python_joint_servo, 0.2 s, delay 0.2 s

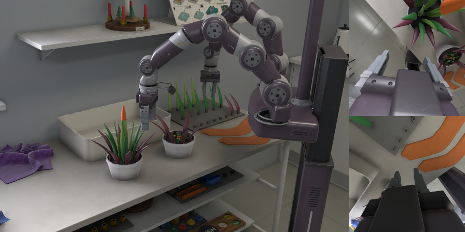R joints 24 14 34 107 1 24 53, 358 -321 215, 1 1 -100, -98 -20 -1, 37. L joints 6 38 6 86 0 51 -6, 523 237 284, 0 0 -100, 0 -100 0, 94. Torso joints 794. Base. Camera 143 1649 922, 18 -90 -39, -98 -20 2
right.servo_j([0.426, 0.248, 0.596, 1.873, 0.024, 0.419, 0.923])
right.gripper.move(0.037)
left.servo_j([0.105, 0.665, 0.099, 1.495, 0.000, 0.883, -0.105])
left.gripper.move(0.094)
torso.move(0.794)
base.move(0.000, 0.000, 0.000)

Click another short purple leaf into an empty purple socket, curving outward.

right.servo_j([0.761, 0.304, 0.559, 1.791, -0.002, 0.480, 0.343])
left.servo_j([0.105, 0.666, 0.099, 1.494, -0.001, 0.883, -0.104])
